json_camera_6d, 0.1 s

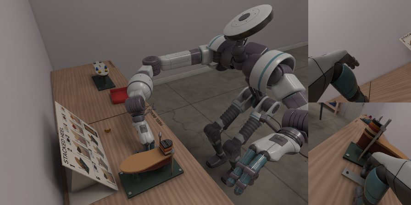R -30 252 991, 4 84 54, 30 50 -81, 21, tips 24 29 134, 25 87 135, 9 54 93. L 246 217 526, -47 87 13, 65 24 72, 119, tips 21 14 152, 30 -130 154, 6 -130 154. Base. Camera 761, -3 -83 -56
{"right": {"position": [-0.030, 0.252, 0.991], "rotation": [0.952, -0.194, 0.238, 0.305, 0.505, -0.808], "gripper": 0.021, "thumb": [0.024, 0.029, 0.134], "index": [0.025, 0.087, 0.135], "middle": [0.009, 0.054, 0.093]}, "left": {"position": [0.246, 0.217, 0.526], "rotation": [-0.596, -0.430, 0.678, 0.648, 0.242, 0.723], "gripper": 0.119, "thumb": [0.021, 0.014, 0.152], "index": [0.030, -0.130, 0.154], "middle": [0.006, -0.130, 0.154]}, "base": [0.000, 0.000, 0.000]}

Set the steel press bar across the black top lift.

{"right": {"position": [-0.031, 0.254, 0.992], "rotation": [0.952, -0.193, 0.238, 0.304, 0.505, -0.808], "gripper": 0.020, "thumb": [0.024, 0.031, 0.133], "index": [0.025, 0.086, 0.135], "middle": [0.008, 0.054, 0.093]}, "left": {"position": [0.246, 0.217, 0.526], "rotation": [-0.596, -0.430, 0.678, 0.648, 0.242, 0.723], "gripper": 0.119, "thumb": [0.021, 0.013, 0.152], "index": [0.030, -0.130, 0.154], "middle": [0.006, -0.130, 0.154]}, "base": [0.000, 0.000, 0.000]}
